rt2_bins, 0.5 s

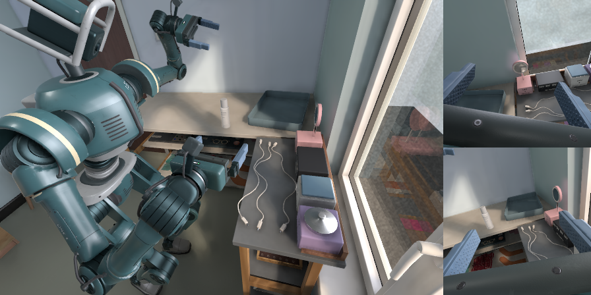R 453 -122 340, 23 97 -7, 97 -23 0, 110. L 347 339 509, 95 -5 -29, -18 -89 -41, 110. Base. Camera 557 -500 620, -21 78 -59, 98 18 -10

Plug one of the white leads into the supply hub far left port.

0 128 128 128 128 128 128 0 128 128 128 128 128 128 0 135 128 132
